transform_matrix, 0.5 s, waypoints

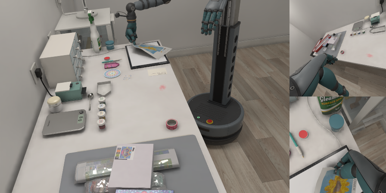R 330 -451 792, 29 62 -73, -14 -72 -68, 0, tips 13 39 126, 17 51 125, 6 45 63, -10 43 56, -22 42 51. L 478 149 1049, 0 0 -100, -100 0 0, 96, tips 15 12 123, 21 -106 124, 4 -106 125, -13 -107 122, -28 -104 102. Camera 1471 609 1459, -61 -54 -58, -61 78 -9
right matrix: 0.945 -0.141 0.295 0.330 -0.301 -0.723 0.621 -0.451 0.126 -0.676 -0.726 0.792; gripper: 0.000; thumb: 0.013 0.039 0.126; index: 0.017 0.051 0.125; middle: 0.006 0.045 0.063; ring: -0.010 0.043 0.056; little: -0.022 0.042 0.051
left matrix: 0.001 -1.000 -0.002 0.478 -1.000 -0.001 0.001 0.149 -0.001 0.002 -1.000 1.049; gripper: 0.096; thumb: 0.015 0.012 0.123; index: 0.021 -0.106 0.124; middle: 0.004 -0.106 0.125; ring: -0.013 -0.107 0.122; little: -0.028 -0.104 0.102

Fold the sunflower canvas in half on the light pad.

right matrix: 0.924 -0.188 0.334 0.316 -0.360 -0.722 0.591 -0.467 0.131 -0.666 -0.734 0.789; thumb: 0.016 0.056 0.120; index: 0.019 0.037 0.120; middle: 0.006 0.044 0.063; little: -0.021 0.042 0.051
